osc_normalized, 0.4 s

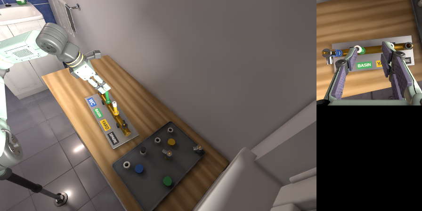R 619 104 217, 44 -6 -89, -15 -99 0, 48. Base. Camera 460 -422 688, 46 47 -75, 78 -62 10

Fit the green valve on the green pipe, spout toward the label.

[0.203, -0.560, -0.044, -0.003, -0.009, -0.126, 0.20, 0.000, 0.000, 0.000]
